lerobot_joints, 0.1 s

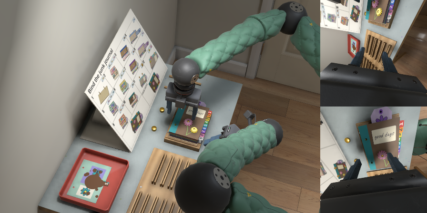R joints 98 38 -88 109 -82 94 -31, 718 -87 84, 0 0 -100, -98 -20 0, 76. L joints 137 23 -118 141 73 -78 38, 550 25 132, 70 12 -71, -70 -12 -71, 50. Torso joints 449. Base. Camera 276 971 1524, 28 -56 -78, -88 -48 3
{"right_j1.pos": 98.2, "right_j2.pos": 37.9, "right_j3.pos": -88.3, "right_j4.pos": 108.8, "right_j5.pos": -82.0, "right_j6.pos": 94.2, "right_j7.pos": -30.5, "right_grip.pos": 69, "left_j1.pos": 137.2, "left_j2.pos": 22.6, "left_j3.pos": -117.9, "left_j4.pos": 141.4, "left_j5.pos": 73.2, "left_j6.pos": -77.8, "left_j7.pos": 37.5, "left_grip.pos": 46, "t1.pos": 449.3, "forward.pos": 0.0, "left.pos": 0.0, "turn_left.pos": 0.0}

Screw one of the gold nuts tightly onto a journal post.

{"right_j1.pos": 97.3, "right_j2.pos": 34.5, "right_j3.pos": -87.5, "right_j4.pos": 103.5, "right_j5.pos": -83.0, "right_j6.pos": 95.0, "right_j7.pos": -50.1, "right_grip.pos": 43, "left_j1.pos": 137.2, "left_j2.pos": 22.6, "left_j3.pos": -117.9, "left_j4.pos": 141.4, "left_j5.pos": 73.2, "left_j6.pos": -77.8, "left_j7.pos": 37.5, "left_grip.pos": 46, "t1.pos": 449.2, "forward.pos": 0.0, "left.pos": 0.0, "turn_left.pos": 0.0}
